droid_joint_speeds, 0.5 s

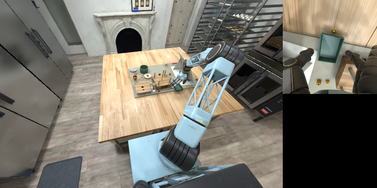R joints 49 54 23 82 -25 48 -117, 707 -442 993, 1 0 -100, -15 99 0, 102, tips 0 -64 176, 30 125 157, 0 62 178, -30 125 157. Torso joints 647. Base. Camera 15 186 1793, 62 -14 -77, -22 -98 0

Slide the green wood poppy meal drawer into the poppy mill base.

[-0.04, 0.10, -0.05, -0.02, -0.01, -0.09, 0.08, 0.33, 0.000, 0.000, 0.000, 0.000, 0.000, 0.000, 0.000, 0.000, 0.000, 0.000, 0.000, 0.000, 0.000, 0.000, 0.000, 0.000]
